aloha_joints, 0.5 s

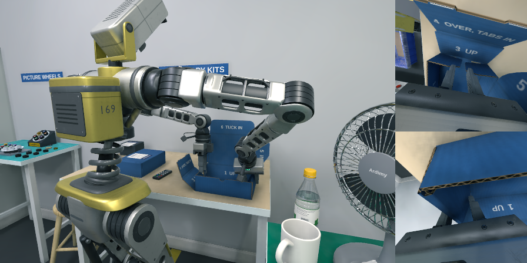R joints 70 75 -113 116 22 -39 67, 413 -330 40, 56 3 -83, -18 98 -9, 36. L joints 75 -9 -100 74 82 -78 4, 355 -129 76, -7 -3 -100, 98 16 -7, 27. Torso joints 429. Base. Camera -439 -567 415, 85 49 -19, 50 -87 -1
[1.306, -0.159, -1.746, 1.288, 1.425, -1.355, 0.070, 0.25, 1.217, 1.305, -1.966, 2.021, 0.391, -0.682, 1.166, 0.32, 0.429, 0.000, 0.000, 0.000]

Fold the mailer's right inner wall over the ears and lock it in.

[1.288, -0.159, -1.765, 1.258, 1.412, -1.344, 0.055, 0.26, 1.187, 1.294, -1.954, 2.011, 0.288, -0.742, 1.200, 0.17, 0.428, 0.000, 0.000, 0.000]
